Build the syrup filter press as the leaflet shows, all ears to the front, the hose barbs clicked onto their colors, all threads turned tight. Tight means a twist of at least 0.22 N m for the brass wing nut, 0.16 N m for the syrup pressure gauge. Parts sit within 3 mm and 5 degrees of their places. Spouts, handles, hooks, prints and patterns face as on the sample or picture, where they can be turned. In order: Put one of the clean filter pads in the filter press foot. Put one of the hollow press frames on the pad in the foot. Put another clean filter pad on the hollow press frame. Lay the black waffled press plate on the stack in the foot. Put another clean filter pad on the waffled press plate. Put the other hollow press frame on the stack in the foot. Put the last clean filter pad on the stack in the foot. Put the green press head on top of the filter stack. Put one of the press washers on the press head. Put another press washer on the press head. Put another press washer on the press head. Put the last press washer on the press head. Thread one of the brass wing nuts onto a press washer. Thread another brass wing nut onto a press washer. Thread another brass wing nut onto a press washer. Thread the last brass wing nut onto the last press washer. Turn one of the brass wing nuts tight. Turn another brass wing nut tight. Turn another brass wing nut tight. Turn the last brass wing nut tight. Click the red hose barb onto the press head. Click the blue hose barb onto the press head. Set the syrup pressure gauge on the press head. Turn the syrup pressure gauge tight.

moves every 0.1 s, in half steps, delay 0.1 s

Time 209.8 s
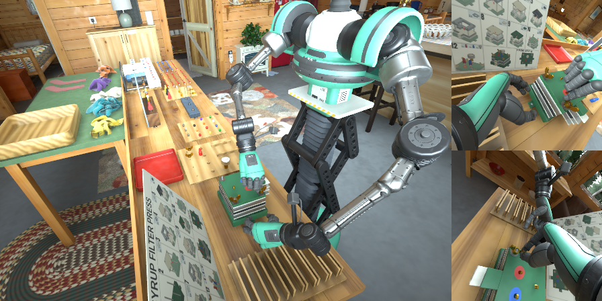C536 R522652398503600499519499402000t516537625i517550625m507545563r490543556l478541551e513591504 L523661373498556583597482515045t515483624i524423625m507423625r490460566l479460559e611587365

hold
hold
Rt502509497i501496499
Rt500499500i500501500
hold
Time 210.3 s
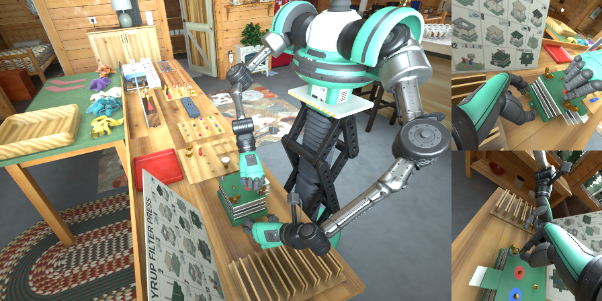C536 R522652398503600499519499402000t515536625i517551626m507545563r490543556l478541551e513591504 L523661373498556583597482515045t515483624i524423625m507423625r490460566l479460559e611587365

Rt500498500i499501500
Rt500499500i499503501
Rt500499499i499505501
Rt500494499i498514500m500499504r500499502l500499501
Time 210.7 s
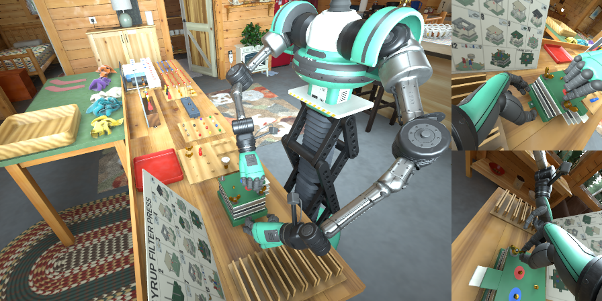C536 R522652398503600499519499402000t515533625i516552626m507545563r490543556l478541551e513591504 L523661373498556583597482515045t515483624i524423625m507423625r490460566l479460559e611587365

Rt500492500i498514500m500499506r500498506l501497503
Rt500494500i499510499m500500506r500499505l501498505
Rt500499500i500504500m500500503
Rt500502500m500500502r500500502
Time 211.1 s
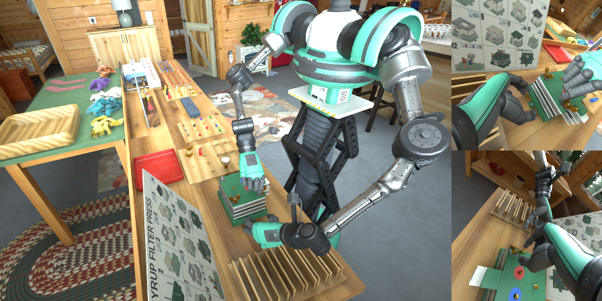C536 R522652398503600499519499402013t515527624i515565626m507544569r490541562l479539556e513591504 L523661373498556583597482515045t515483624i524423625m507423625r490460566l479460559e611587365

Rt500503500i500499500m500500502r500500502l500500502
Rr500500502
Rm500500502r500500502l500500502
R498490502500502500500m499500502
R495472507500504500500m499500502l501500502
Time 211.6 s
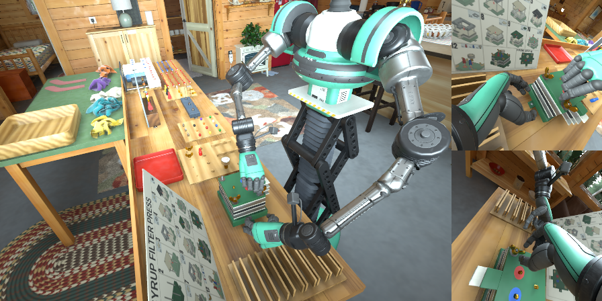C536 R522651398503600499518499402009t515530624i515564626m506544572r490541565l478539558e513590505 L523661373498556583597482515045t515483624i524423625m507423625r490460566l479460559e611587365

R485468524500518500500m500500502r500499501
R470482548500536500500
R456494569500552500500r500499501
R450498581502560500500m500500501
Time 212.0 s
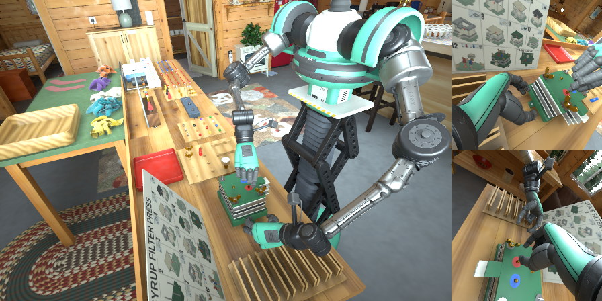C536 R516647407502600498494499400009t515530624i515564626m507544574r490540566l479539560e510591516 L523661373498556583597482515045t515483624i524423625m507423625r490460566l479460559e611587365

R448500581502564500500
R446500581502564500500
R446500581502564500500
R446502581502566500500
